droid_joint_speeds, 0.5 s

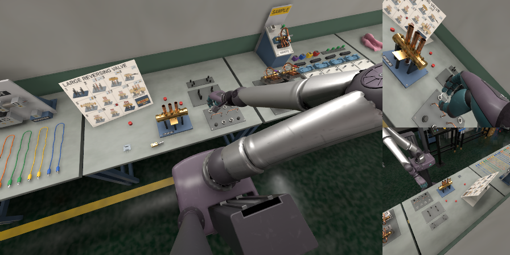R joints 93 36 66 135 -10 4 -46, 392 -112 194, 4 1 -100, 96 27 4, 20, tips 15 28 124, 21 63 125, 4 64 125, -13 57 122, -27 59 109. Torso joints 813. Base. Camera 1 133 822, 44 -14 -89, -30 -95 0

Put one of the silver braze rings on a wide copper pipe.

[-0.46, -0.51, 0.20, -0.06, 0.32, 0.03, 0.45, 0.94, 0.000, 0.000, 0.000, 0.000, 0.000, 0.000, 0.000, 0.000, 0.000, 0.000, 0.000, 0.000, 0.000, 0.000, 0.000, 0.000, 0.000, 0.000, 0.000]
